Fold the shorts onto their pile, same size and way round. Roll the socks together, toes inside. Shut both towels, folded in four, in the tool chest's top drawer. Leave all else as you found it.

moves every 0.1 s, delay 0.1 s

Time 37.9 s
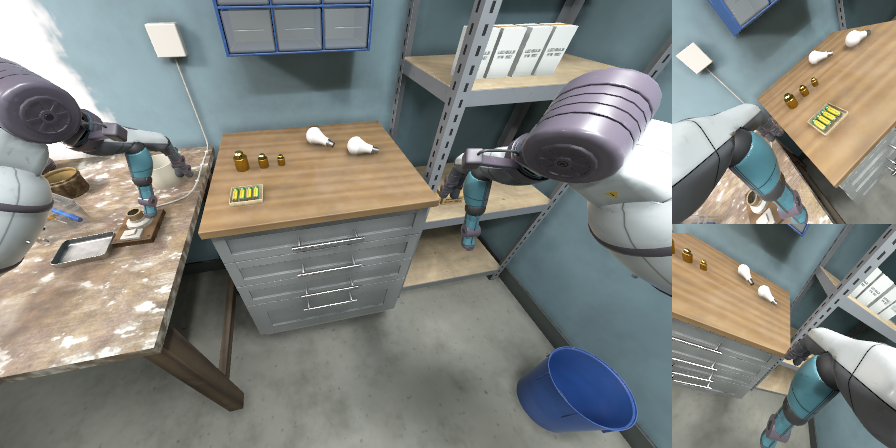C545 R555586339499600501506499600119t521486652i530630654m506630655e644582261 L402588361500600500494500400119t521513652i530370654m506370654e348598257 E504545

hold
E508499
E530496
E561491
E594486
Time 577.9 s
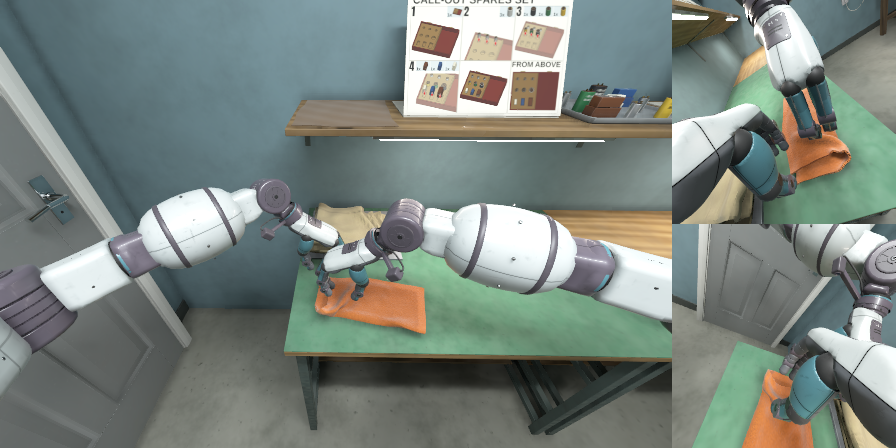C538 R501632349500600500405500532046t521525653i530591655m506591655e628575295 L485636375500600500401500487045t521475653i530409655m506409655e376585301 E500537

R539497506499516500500 L500495502500484500500
R539496507500516500500 L500496502500483500500
R538496507500517500500 L500496502500483500500
R537497506500517500500 L501496501500484500500
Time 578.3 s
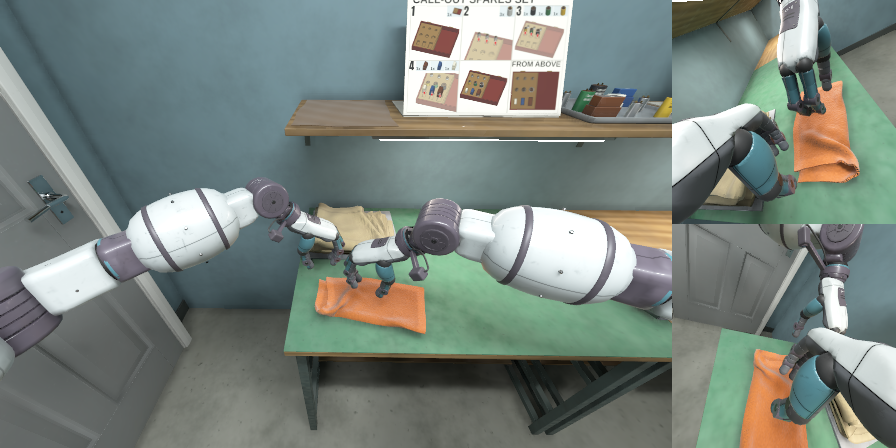C538 R518630352500600500416500554046t521525653i530591655m506591655e638571285 L485634375500600500407500463045t521475653i530409655m506409655e372584299 E500537

R534498507500515499500 L501497502500486500500
R531499507500514499500e513493483 L502498502500488500500e498497499
R529500508500514500500e511493485 L502499503500488500500
R529500508500514500500e511494485 L503499503501488500500
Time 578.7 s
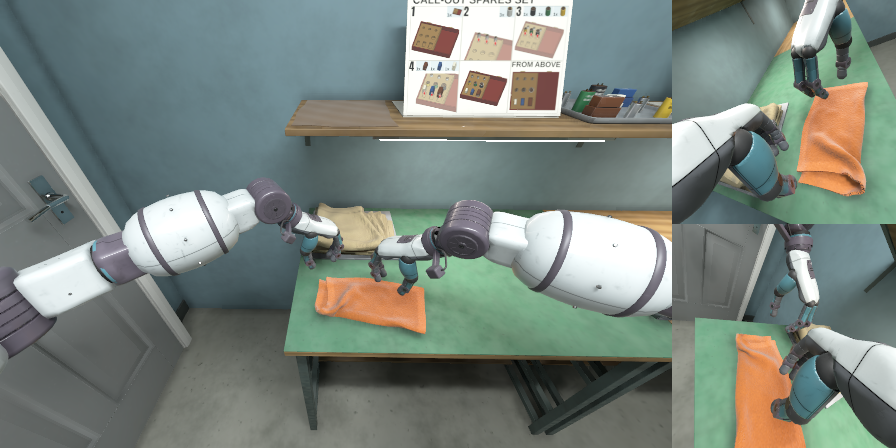C538 R532629355500600500431500572046t521525653i530591655m506591655e646569276 L485633376500600499417500445045t521475653i530409655m506409655e371583298 E500537

R528501507500513499500 L503500503501489500500
R529500508500513499500 L503498503500489500500
R529500508500514500500 L503498502500489500500
R527500508500513500500 L503499502500489500500
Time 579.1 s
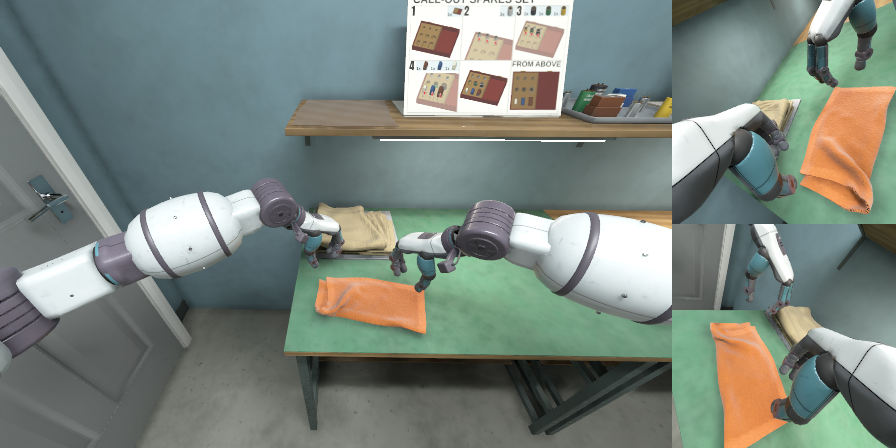C538 R545629358500600499447501585046t521525653i530591655m506591655e651567269 L487632378500600499428500431045t521475653i530409655m506409655e372584299 E500537

R516500505501508500500 L502499502
hold
R500500499500500499500
R499500500
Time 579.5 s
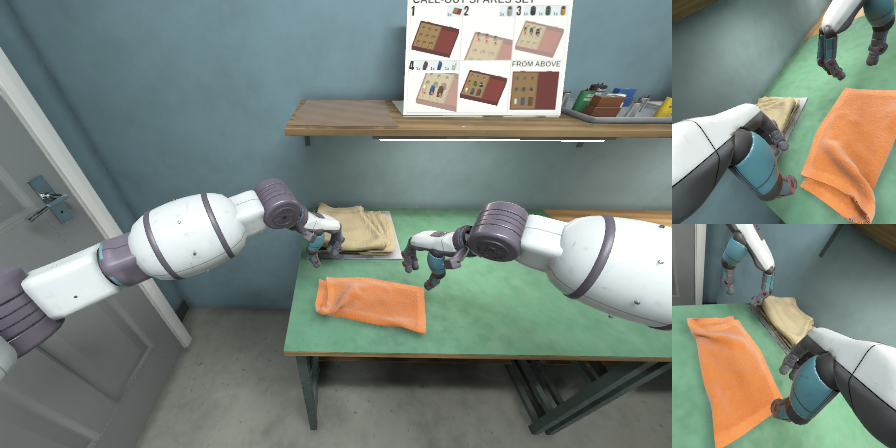C538 R551629360499600500456500590046t521525653i530591655m506591655e653567265 L487632378500600500433500425045t521475653i530409655m506409655e373584299 E500537

hold
hold
hold
R501500499
L501500499
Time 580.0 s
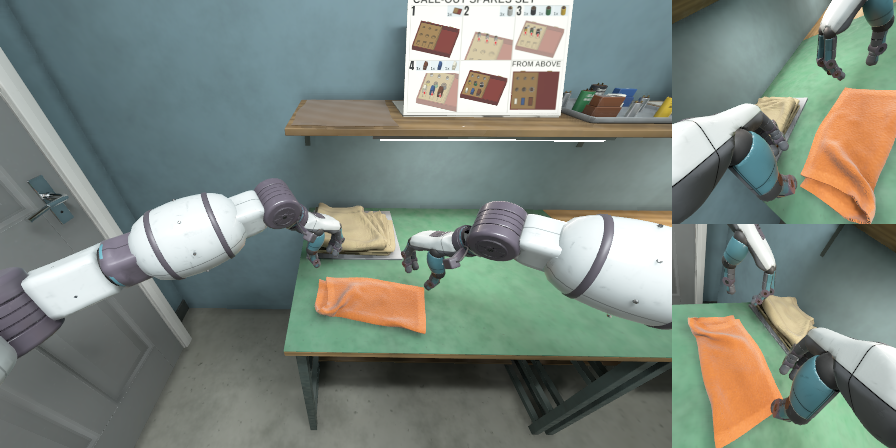C538 R551629360500600500456500590046t521525653i530591655m506591655e653567265 L487632378500600500433500426045t521475653i530409655m506409655e373584299 E500537

hold
hold
hold
R503504505500507500500i500499500m500499500 L503503501500493500500i500501500m500501500
R506507510499514500500 L506506503500486501500
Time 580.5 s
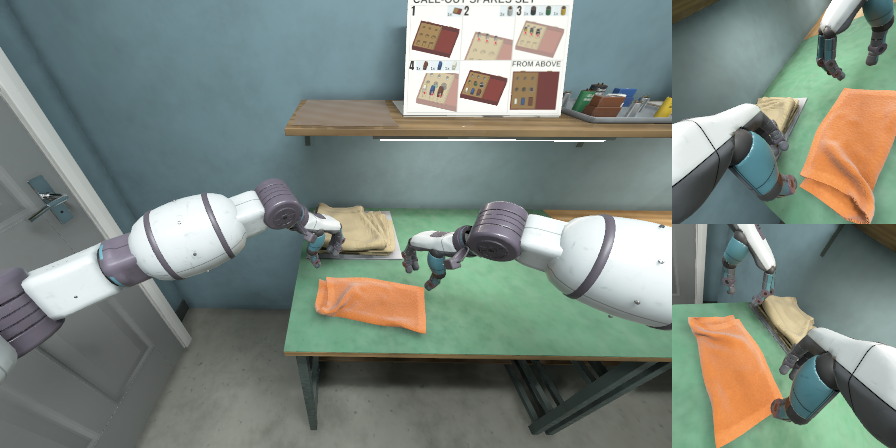C538 R551629360500600500456500590046t521525653i530591655m506591655e653567265 L488632378500600500433500426045t521475653i530409655m506409655e373584299 E500537

R507508512499517500500 L508508503499484501500
R507507512500517500500e493505509 L508508503499485500500
R506507511500517499500t500501500e493504510 L508508502500485500500
R506507511500516499500 L507508502500485501500
